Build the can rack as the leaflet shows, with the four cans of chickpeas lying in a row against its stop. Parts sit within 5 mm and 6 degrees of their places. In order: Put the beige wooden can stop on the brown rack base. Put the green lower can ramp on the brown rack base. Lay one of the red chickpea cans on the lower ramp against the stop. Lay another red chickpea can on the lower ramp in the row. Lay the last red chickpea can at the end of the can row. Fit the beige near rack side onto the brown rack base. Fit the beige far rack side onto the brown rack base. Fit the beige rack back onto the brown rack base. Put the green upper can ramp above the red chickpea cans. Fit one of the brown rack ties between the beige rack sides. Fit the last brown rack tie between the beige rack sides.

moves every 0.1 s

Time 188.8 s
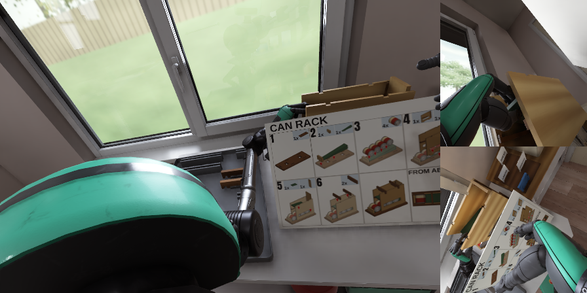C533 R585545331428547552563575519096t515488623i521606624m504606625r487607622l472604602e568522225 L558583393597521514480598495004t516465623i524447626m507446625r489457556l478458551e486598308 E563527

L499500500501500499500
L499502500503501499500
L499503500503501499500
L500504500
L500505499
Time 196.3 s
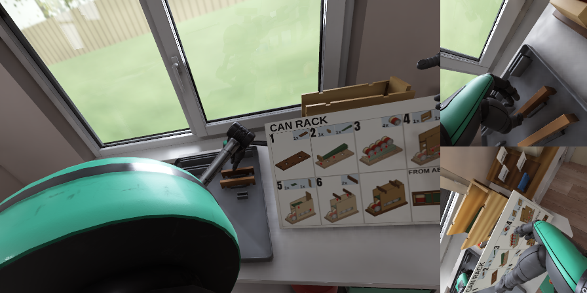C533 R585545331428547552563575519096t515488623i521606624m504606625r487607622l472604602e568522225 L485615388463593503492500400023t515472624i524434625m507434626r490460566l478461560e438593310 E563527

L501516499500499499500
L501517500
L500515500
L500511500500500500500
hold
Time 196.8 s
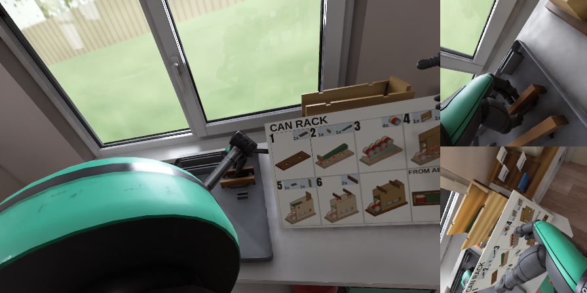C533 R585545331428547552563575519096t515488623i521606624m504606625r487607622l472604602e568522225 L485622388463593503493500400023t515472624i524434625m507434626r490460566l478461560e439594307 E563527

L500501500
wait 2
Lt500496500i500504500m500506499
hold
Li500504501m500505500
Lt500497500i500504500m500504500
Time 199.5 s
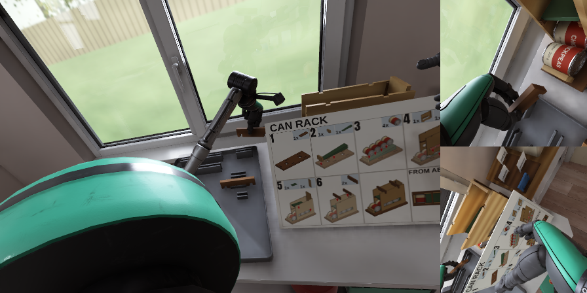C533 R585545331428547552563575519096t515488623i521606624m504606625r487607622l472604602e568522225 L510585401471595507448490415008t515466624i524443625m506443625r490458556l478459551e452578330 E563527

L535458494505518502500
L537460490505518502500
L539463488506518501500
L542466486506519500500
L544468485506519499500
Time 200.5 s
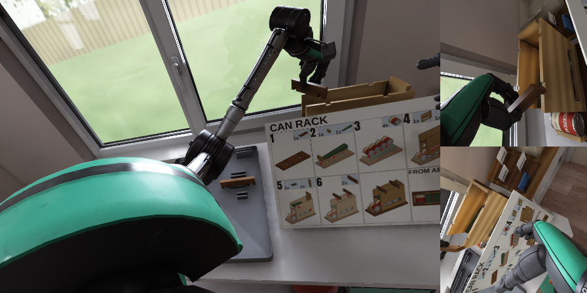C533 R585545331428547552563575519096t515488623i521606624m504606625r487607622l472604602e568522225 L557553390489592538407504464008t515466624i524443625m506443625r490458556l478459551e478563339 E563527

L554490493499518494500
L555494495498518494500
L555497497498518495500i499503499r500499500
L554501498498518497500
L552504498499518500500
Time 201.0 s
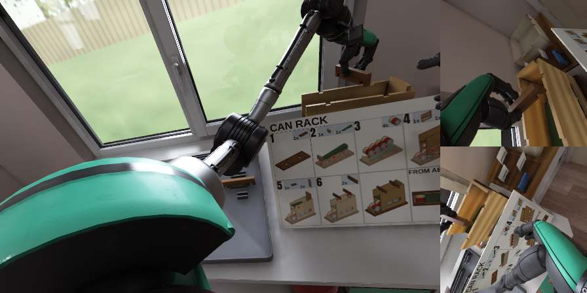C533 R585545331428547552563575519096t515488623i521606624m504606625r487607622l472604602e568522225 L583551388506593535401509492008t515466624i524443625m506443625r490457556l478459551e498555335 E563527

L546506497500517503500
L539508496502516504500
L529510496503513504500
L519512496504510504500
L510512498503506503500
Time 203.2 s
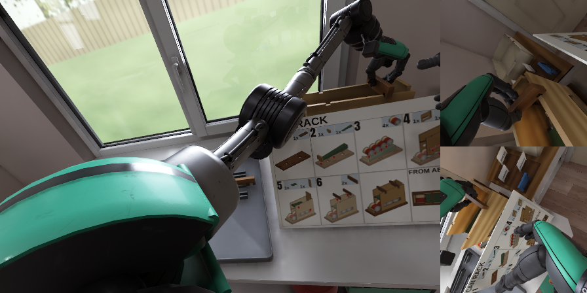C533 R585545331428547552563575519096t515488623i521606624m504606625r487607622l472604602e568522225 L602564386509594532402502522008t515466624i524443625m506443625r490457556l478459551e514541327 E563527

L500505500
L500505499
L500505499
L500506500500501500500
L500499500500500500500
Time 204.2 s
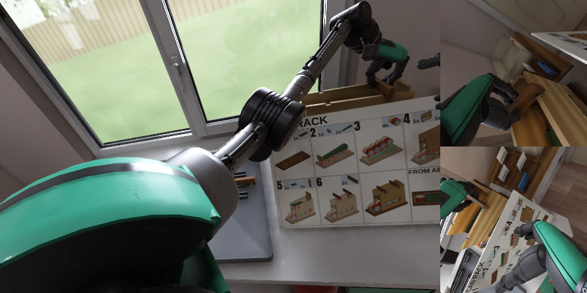C533 R585545331428547552563575519096t515488623i521606624m504606625r487607622l472604602e568522225 L602565386510594533402502522008t514466624i524443625m506444625r490457556l478459551e514543328 E563527

L499500500500501500500
L498501500500502500500
L498501500501502500500
L499501500
L501501500
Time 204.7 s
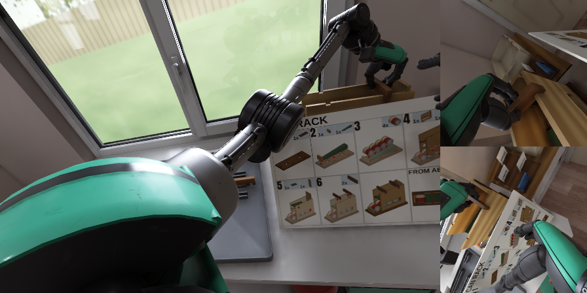C533 R585545331428547552563575519096t515488623i521606624m504606625r487607622l472604602e568522225 L602566386510594533403502524008t514466624i524442625m506444625r490457556l478459551e513544328 E563527

L502501499
hold
L500501500
L499500500
L499500500
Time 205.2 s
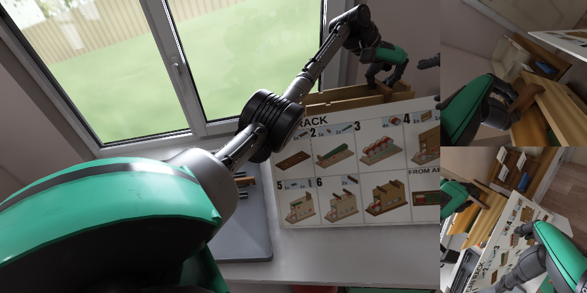C533 R585545331428547552563575519096t515488623i521606624m504606625r487607622l472604602e568522225 L602566386510594533403502524008t514466624i524443625m506444625r490457556l478459551e513544328 E563527

hold
hold
Lt501491497m500505498
L500498500t500496499i500501500m500502499
Lt500501500i500499500m500499500
Lt500501500i500499500
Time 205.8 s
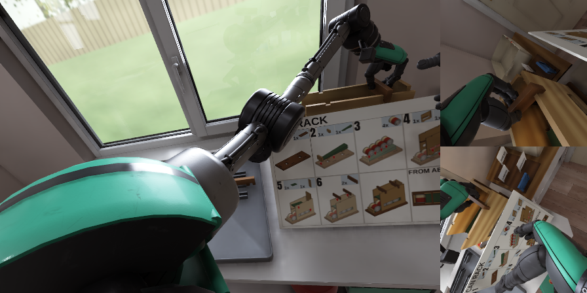C533 R585545331428547552563575519096t515488623i521606624m504606625r487607622l472604602e568522225 L602566386510594533403502524010t514467624i524442626m506443625r490457556l478459551e513543328 E563527

Lt500502500i500498500m500499500
Lt500502500i500498500m500498500
Lt500503500i500496500m500496500
Lt500504500i500494500m500493500r500502503l500500503
Lt501503500r500501503l500501503
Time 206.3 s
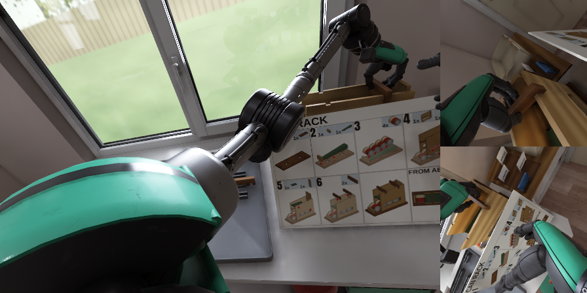C533 R585545331428547552563575519096t515488623i521606624m504606625r487607622l472604602e568522225 L602566386510594533403502524018t514471624i524437625m506438625r490458557l478459551e513543328 E563527

L500499499r500502506l501502506
Li499499500r500500504l500501503
Lm501499500r500500504l500500502
Lr500500502l500500502
Lr500500502
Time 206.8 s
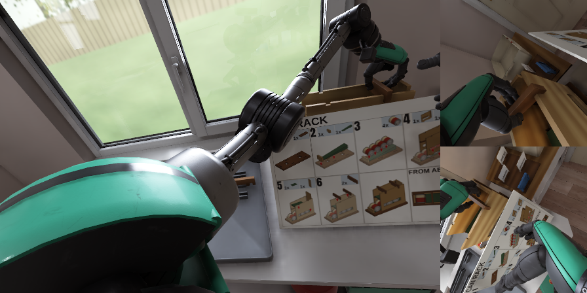C533 R585545331428547552563575519096t515488623i521606624m504606625r487607622l472604602e568522225 L602566386510594533403502524023t515472624i523434625m507434625r490459564l478460557e513543328 E563527

L500496500t500506500i500494500m500494500r500500502
L499489500t500508500i500492500m500492500l501500501
L496482501499499499500r500501501l501500501
L491479502498496498500
L484479504496493496500
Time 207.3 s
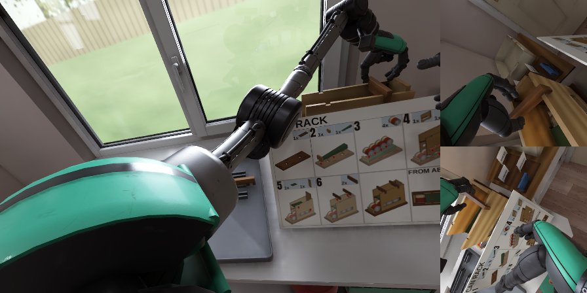C533 R585545331428547552563575519096t515488623i521606624m504606625r487607622l472604602e568522225 L600559387511594532402505521039t515480624i523426625m507426625r490460566l479461559e513541329 E563527

L476482505495489494500
L467486505494486494500
L459489503494484495500
L453493501494483495500
L449497498494483496500
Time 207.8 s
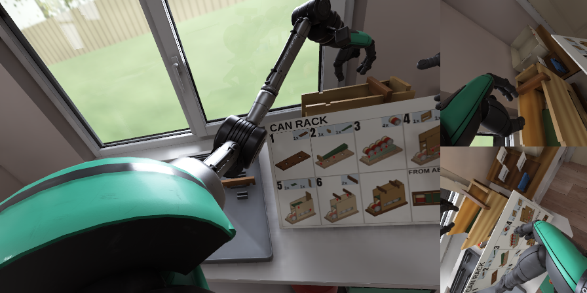C533 R585545331428547552563575519096t515488623i521606624m504606625r487607622l472604602e568522225 L580553388514596526402516493039t515480624i523426625m507426625r490460566l479460559e497556335 E563527

L447501496494482497500
L446506495494482497500
L446511495494482498500
L446515496494482499500
L447518496495482500500
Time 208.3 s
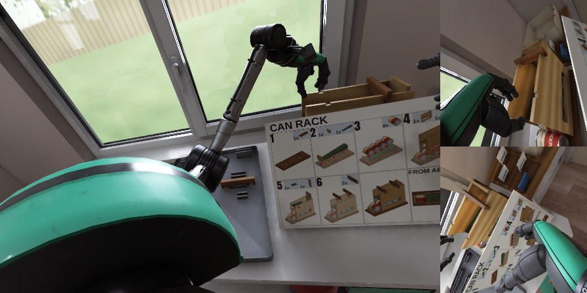C533 R585545331428547552563575519096t515488623i521606624m504606625r487607622l472604602e568522225 L552558386512597521410519460039t515480624i523426625m507426625r490460566l479460559e473570336 E563527

L447522497495482500500e463524487
L449525497494481500500e469525483
L451528498494481501500e474525481
L453530498494482502500
L455532499493482502500
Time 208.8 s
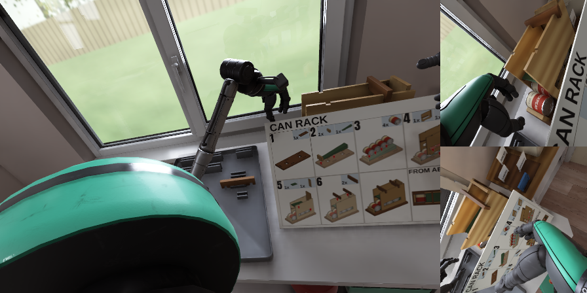C533 R584545331428547552563575519096t515488623i521606624m504606625r487607622l472604602e568522224 L526571384506599515428515432039t515480624i523426625m507426625r490460566l479460559e457584327 E563527

L456533499493481502500
L457534498494481503500
L459535497494481503500
L461535496494481503500
L463536494495481503500
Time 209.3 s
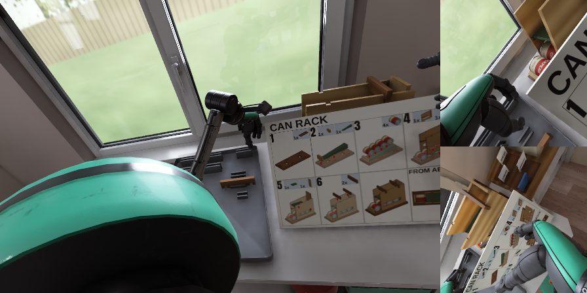C533 R585545331428547552563575519096t515488623i521606624m504606625r487607622l472604602e568521225 L507587382501600506452506412039t515480624i523426625m507426625r490460566l479460559e448594313 E563527

L464536493496481502500
L464535491497481502500
L465534488498482501500
L470532487499484501500
L476529488499487501500
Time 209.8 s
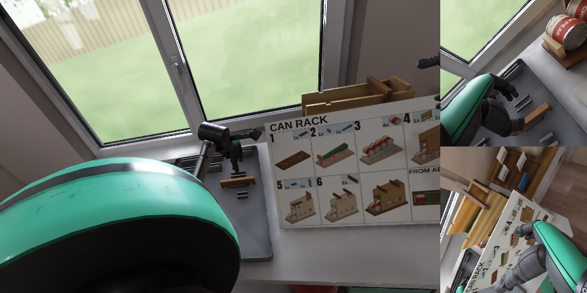C533 R585545331428547552563575519096t515488623i521606624m504606625r487607622l472604602e568521225 L487606376498600501485501401039t515480624i523426625m507426625r490460566l479460559e442602295 E563527

L484524492499490501500
L491518495
L496512498500498500500
hold
hold
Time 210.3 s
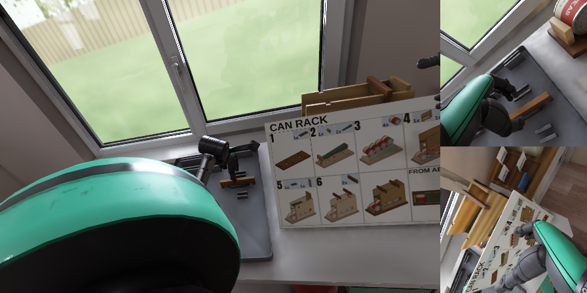C533 R584545331428547552563575519096t515488623i521606624m504606625r487607622l472604602e568521225 L484613375497600501492500400039t515480624i523426625m507426625r490460566l479460559e440603287 E563527

hold
hold
L501506500t500497500i500503500m500502500
L501512500t500495500i500505500m500504500
L500516500i500505500m500504500
L500517500t500496500i500505500m500504500
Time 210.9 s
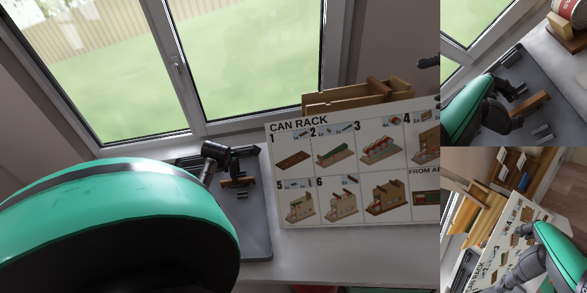C533 R585545331428547552563575519096t515488623i521606624m504606625r487607622l472604602e568521225 L484618375497600501492500400030t515476624i523431625m507430625r490460566l479460559e440604286 E563527

L500515500t500497500i500505500m500504500
L500511500t500497500i500505500m500504500
L500506499t500497500i500505500m500504500
Lt500497500i500505500m500504500
Lt500497500i500506500m500504500
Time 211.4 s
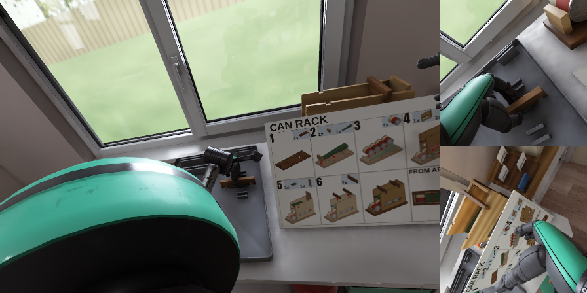C533 R585545331428547552563575519096t515488623i521606624m504606625r487607622l472604602e568521225 L484622375497600501492501400018t515471624i523439626m507436625r490460566l479460559e440604283 E563527

Lt500496500i500506500m500505500
Lt500496500i500506500m500505500
Lt500496500i500506499m500505500
Lt500496500i500501499m500505500
Lt500501500m500505500
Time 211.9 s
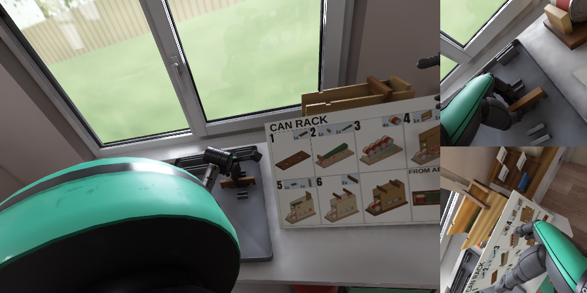C533 R585545331428547552563575519096t515488623i521606624m504606625r487607622l472604602e568521224 L484622375497600501492501400010t515468625i524444626m507443625r490460566l479460559e440604283 E563527

Lt500499500i499503499m499500500
Lt500494499i499506499m499501499
Lt501489497i499507498m500503498r500500497l500500498
Lt501487496i499508497m500505497
Lr500500497l501500497
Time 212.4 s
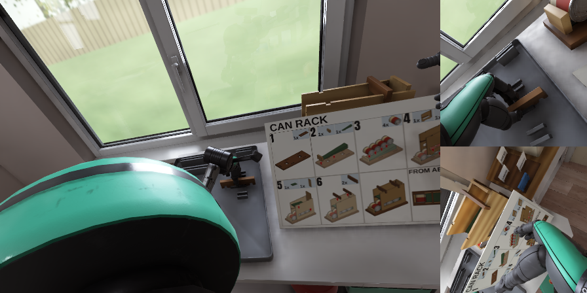C533 R585545331428547552563575519096t515488623i521606624m504606625r487607622l472604602e568521224 L484622375497600501492501400008t515467624i525444626m506444625r490460563l479460557e440604283 E563527

Lr500500497
Ll501499498
Lr500500497l500500498
hold
L500498500r500499497l500500498
L500493500500501501500
L502485501500503501500
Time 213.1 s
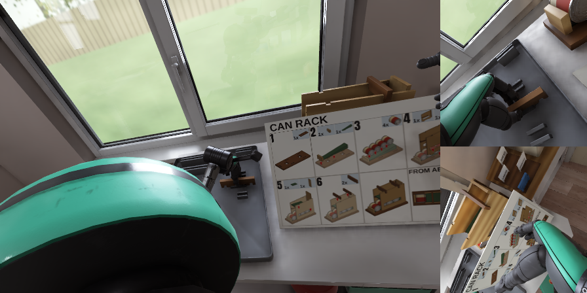C533 R585545331428547552563575519096t515488623i521606624m504606625r487607622l472604602e568521224 L484622375497600501492500400008t515466624i525444626m506444625r490459559l479460553e440604284 E563527

L505478502500507501500r500499498l500499498
L509474504500511501500
L516472507500515499500
L521471509500517497500r500499499l500499500
L526470510499518496500
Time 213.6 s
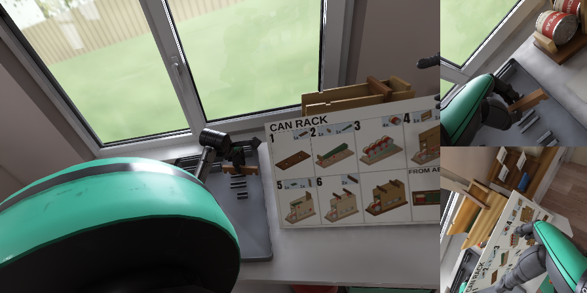C533 R585545331428547552563575519096t515488623i521606624m504606625r487607622l472604602e568521225 L491608377498600501471501404008t515467624i525445626m506443625r490458556l478459551e440601294 E563527

L529469511498518495500
L532467512498519495500
L534466511499519497500
L535464510500519499500
L535463510501519500500
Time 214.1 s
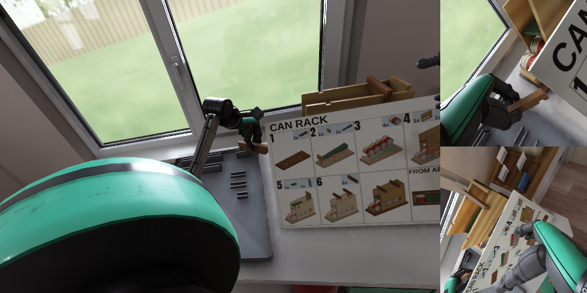C533 R585545331428547552563575519096t515488623i521606624m504606625r487607622l472604602e568521224 L508591383503600499440501420008t515467624i525445626m506443625r490458556l478458551e447593314 E563527

L535462509503519501500
L536462508504519502500
L537463508504519502500
L537464507503519502500
L538464507503519501500
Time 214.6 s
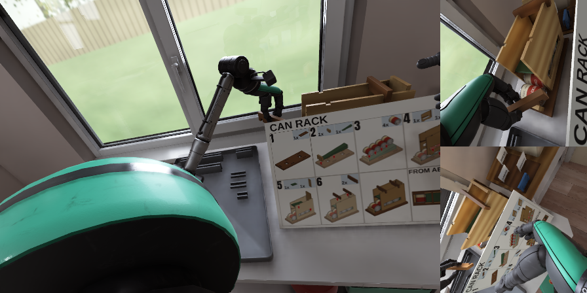C533 R585545331428547552563575519096t515488623i521606624m504606625r487607622l472604602e568521224 L527572388498600503416500445008t515467624i525445626m506443625r490458556l478458551e456576333 E563527

L540465507502519500500
L541469507500519498500
L542474507498518496500
L542480507497518495500
L541485506496518496500
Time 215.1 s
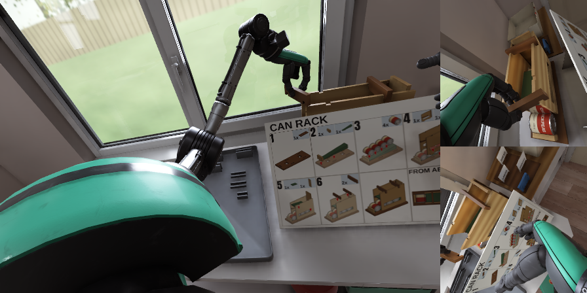C533 R585545331428547552563575519096t515488623i521606624m504606625r487607622l472604602e568521224 L548557392502600502403502476008t515466624i525445626m506443625r490458556l478458551e475559341 E563527

L538491505497519497500
L535495503499519498500t503488496r499499500
L530499502502518500500
L525501501504517501500
L518505499504514502500
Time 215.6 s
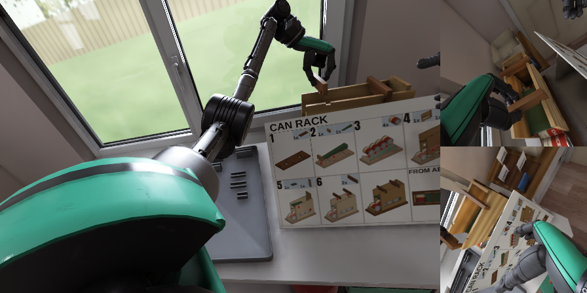C533 R585545331428547552563575519096t515488623i521606624m504606625r487607622l472604602e568521224 L564555394502600499400503509008t515466624i525445626m506443625r490457556l478458551e495542339 E563527

L512508499504510502500
L507509500503506501500
L503508500502503501500
L501504500
hold
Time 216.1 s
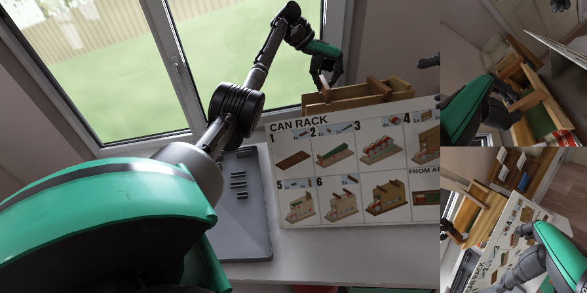C533 R585545331428547552563575519096t515488623i521606624m504606625r487607622l472604602e568521224 L568559394500600503402499520008t515466624i525445626m506443625r489457556l478458551e499538337 E563527

hold
hold
L500501499500499500500
L500503499500497500500
L500504500499496500500
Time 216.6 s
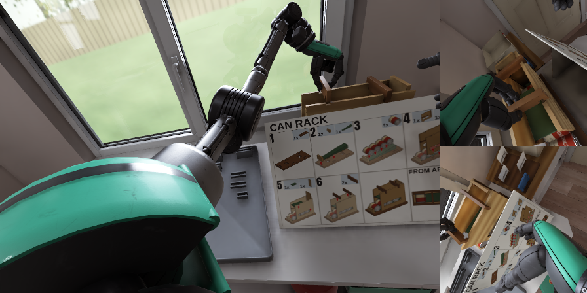C533 R585545331428547552563575519096t515488623i521606624m504606625r487607622l472604602e568521225 L568560393500600504402499517008t515466624i525445626m506443625r489457556l478458551e499540337 E563527

L501504500499496500500
L501504499
L500505499500499500500
L500505500500499500500
L500505500
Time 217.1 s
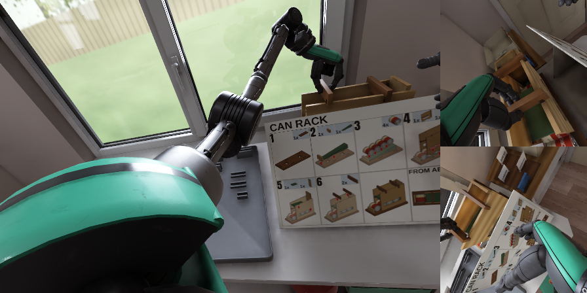C533 R585545331428547552563575519096t515488623i521606624m504606625r487607622l472604602e568521224 L568562393500600503401499514008t515466624i525445626m506443625r489457556l478458551e498543338 E563527

L500505499
L500505499
L500505500
L499505500
L499505499
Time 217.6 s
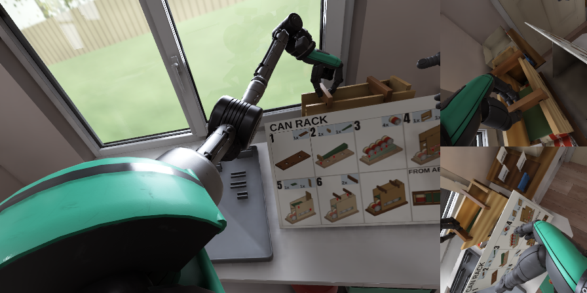C533 R585545331428547552563575519096t515488623i521606624m504606625r487607622l472604602e568521224 L568566393500600503401499514008t515466624i525445626m506443625r489457556l478458551e497545338 E563527

L500505499
L500505500i497508497m500505498
L500499500
hold
hold
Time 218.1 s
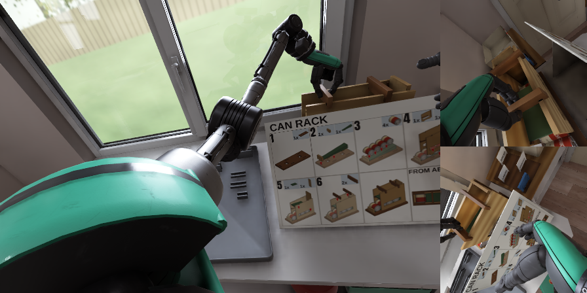C533 R585545331428547552563575519096t515488623i521606624m504606625r487607622l472604602e568521224 L568566393500600503401499514008t515467624i523445625m507443625r489457556l478458551e497546338 E563527

hold
hold
hold
hold
L498500499503500500500
L497501498507501499500
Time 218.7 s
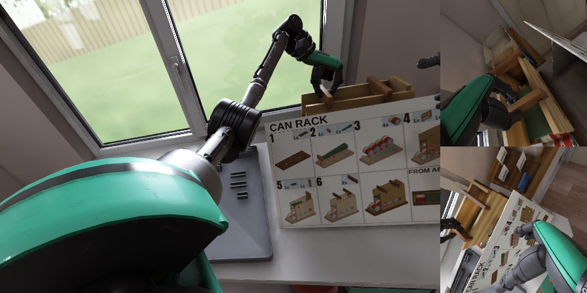C533 R585545331428547552563575519096t515488623i521606624m504606625r487607622l472604602e568521225 L568566393500600506401499514008t515466624i523445625m507443625r489457556l478458551e496547338 E563527

L498501498
L500501499502500500500
L502500500
L502501499
hold
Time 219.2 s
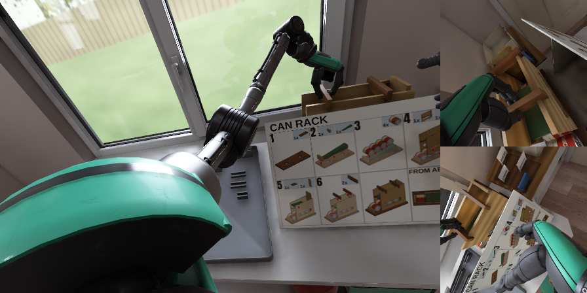C533 R585545331428547552563575519096t515488623i521606624m504606625r487607622l472604602e568521224 L568567393500600509401499514008t515467624i523445625m507444625r489457556l478458551e495550338 E563527

L499501500
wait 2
Li499507498
hold
L500500500t502490497i499506498m499504498
Lt501496499i499502499m500501499
L499499500t500501500i499500500m500499500
Lt500501500i500499500
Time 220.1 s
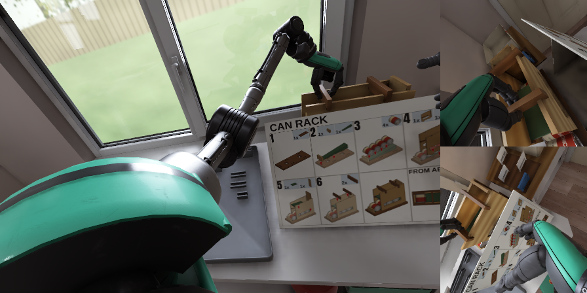C533 R585545331428547552563575519096t515488623i521606624m504606625r487607622l472604602e568522225 L568567393500600509401499514009t515467624i524444626m507443625r489457556l478458551e494550338 E563527

Lt500502500i500498500m500498500
Lt500502500i500498500m500498500
Lt500505500i500494500m500494500r500501501l500500501
Li500491499m500493500r500502503l501502503
Lt500502500r500501503l501503504
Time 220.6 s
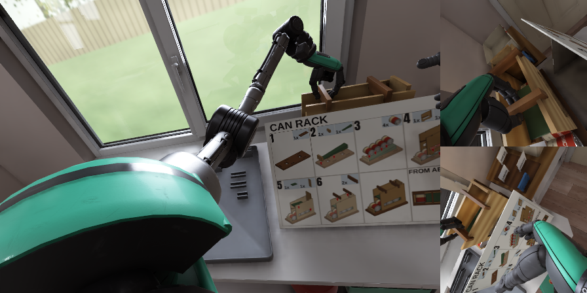C533 R585545331428547552563575519096t515488623i521606624m504606625r487607622l472604602e568521224 L568567393500600509401499514022t515473624i523436625m507435625r490459558l478460553e494550338 E563527

L500496499t500501500i500495500m500496500r500501506l500501504
L500490499t500506500i500492500m500492500l500500503
L499483500t500512500i500488500m500488500l500500503
L495478500t500516500i500485500m500484500r500500502
L487476501t500517500i500484500m500484500r500500502l501500502
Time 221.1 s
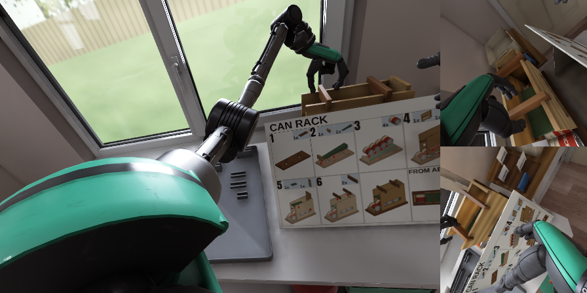C533 R585545331428547552563575519096t515488623i521606624m504606625r487607622l472604602e568521225 L567559393500600509401499514053t515487624i523419625m507419625r490459564l478461558e495547338 E563527

L479477504
L469480505500500499500r500500501l501500501
L461484506r500501501
L455488506
L451490507
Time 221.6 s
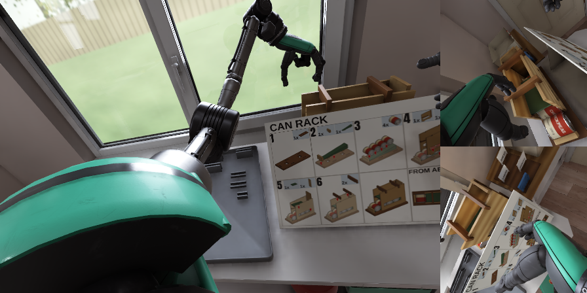C533 R585545331428547552563575519096t515488623i521606624m504606625r487607622l472604602e568521224 L548551396501600510401500514070t515496624i523411625m507411625r490460566l479461559e485547341 E563527

L451492507
L454493506
L460495505
L468496504
L479497502e483496502
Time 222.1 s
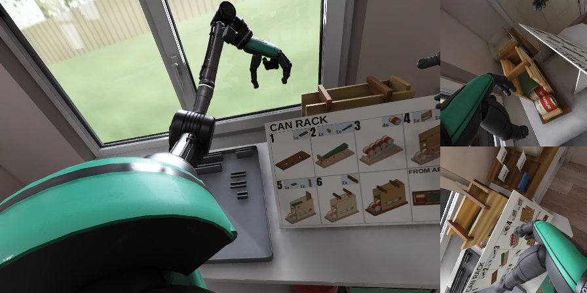C533 R585545331428547552563575519096t515488623i521606624m504606625r487607622l472604602e569521224 L528548399501600510401500514070t515496624i523411625m507411625r490460566l479461559e472549343 E563527

L491498500
hold
hold
hold
hold
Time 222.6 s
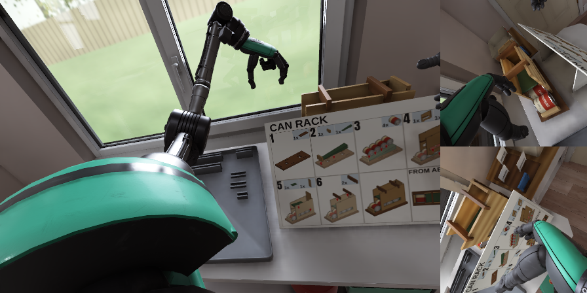C533 R585545331428547552563575519096t515488623i521606624m504606625r487607622l472604602e568522224 L526548399501600509401500514070t515496624i523411625m507411625r490460566l479461559e469548344 E563527

hold
hold
hold
hold
hold
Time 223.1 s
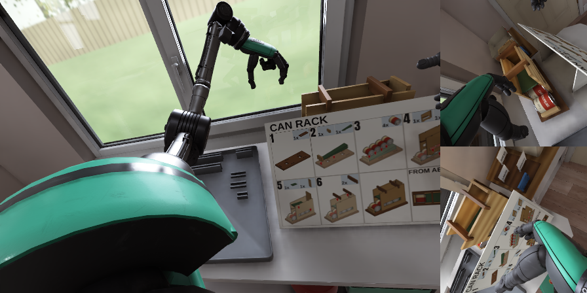C533 R585545331428547552563575519096t515488623i521606624m504606625r487607622l472604602e568522225 L526548399501600509401500514070t515496624i523411625m507411625r490460566l479461559e469548344 E563527

done
